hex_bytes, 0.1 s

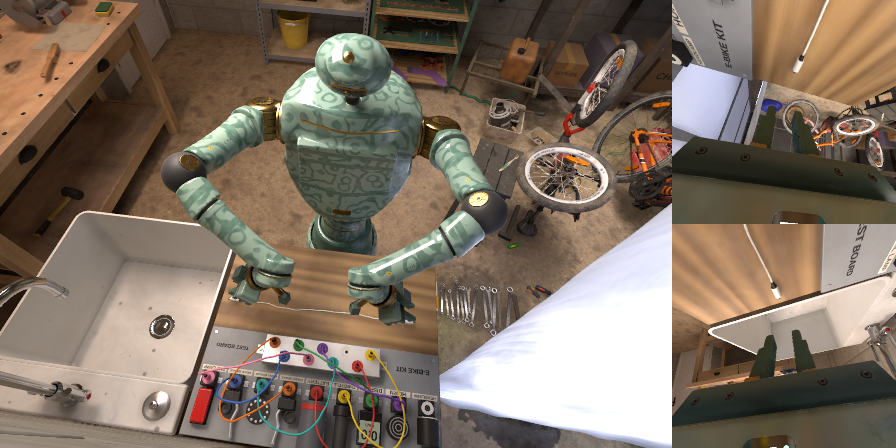R -241 870 372, -61 78 14, -22 0 -98, 23. L 216 871 308, 63 78 -4, 5 1 100, 23. Base. Camera 997, 2 83 55, 100 -3 0

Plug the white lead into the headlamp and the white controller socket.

85F7EE8A57D37477C4C9A87783389082D745831C99800800800
